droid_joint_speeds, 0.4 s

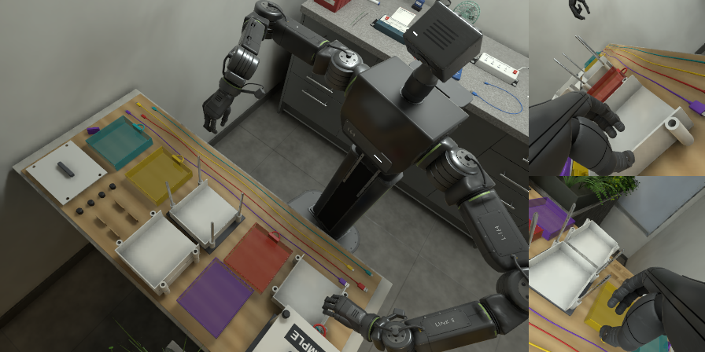R joints 86 82 -74 126 74 -69 37, 461 -299 257, 0 -1 -100, 98 18 0, 22, tips 13 22 104, 20 56 105, 5 56 105, -8 34 56, -18 33 50. L joints 98 73 -125 95 -34 47 89, 449 300 82, 3 -17 -98, -20 96 -17, 25, tips 12 -20 104, 18 -58 106, 3 -59 105, -11 -59 102, -23 -60 92. Torso joints 799. Base. Camera 796 209 1010, -40 -34 -85, -79 59 14

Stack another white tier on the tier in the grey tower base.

[0.00, 0.00, 0.00, 0.00, 0.00, 0.00, 0.00, 0.73, 0.000, 0.000, 0.000, 0.000, 0.000, 0.000, 0.000, 0.000, 0.000, 0.000, 0.000, 0.000, 0.000, 0.000, 0.000, -0.30, -0.12, 0.06, -0.17, 0.17, -0.11, -0.28, 0.68, 0.000, 0.000, 0.000, 0.000, 0.000, 0.000, 0.000, 0.000, 0.000, 0.000, 0.000, 0.000, 0.000, 0.000, 0.000, 0.000, 0.000, 0.000, 0.000]
